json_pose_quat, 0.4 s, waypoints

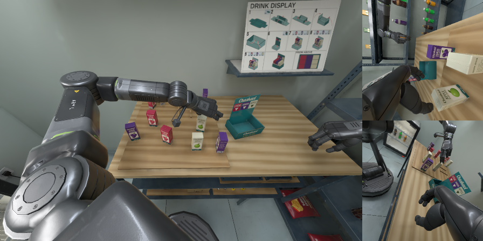R 587 -248 134, 0 -1 -100, -26 97 -1, 31, tips 15 24 124, 24 70 126, 7 70 126, -10 40 66, -22 39 60. L 506 192 146, 63 12 -77, -19 98 0, 70, tips 15 -4 124, 24 -89 125, 6 -90 125, -10 -40 66, -21 -39 60. Base. Head 35 43. Camera 76 47 543, 58 41 -70, 57 -82 -2
{"right": {"position": [0.587, -0.248, 0.134], "rotation": [0.000, 0.130, -0.992, 0.003], "gripper": 0.031, "thumb": [0.015, 0.024, 0.124], "index": [0.024, 0.070, 0.126], "middle": [0.007, 0.070, 0.126], "ring": [-0.010, 0.040, 0.066], "little": [-0.022, 0.039, 0.060]}, "left": {"position": [0.506, 0.192, 0.146], "rotation": [0.339, -0.090, 0.936, 0.032], "gripper": 0.070, "thumb": [0.015, -0.004, 0.124], "index": [0.024, -0.089, 0.125], "middle": [0.006, -0.090, 0.125], "ring": [-0.010, -0.040, 0.066], "little": [-0.021, -0.039, 0.060]}, "base": [0.000, 0.000, 0.000], "head": [0.602, 0.754]}

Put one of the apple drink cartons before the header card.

{"right": {"index": [0.023, 0.070, 0.126], "little": [-0.021, 0.039, 0.059]}, "left": {"position": [0.511, 0.222, 0.146], "rotation": [0.339, -0.136, 0.930, 0.050], "middle": [0.006, -0.089, 0.125], "ring": [-0.010, -0.040, 0.067], "little": [-0.021, -0.038, 0.060]}}
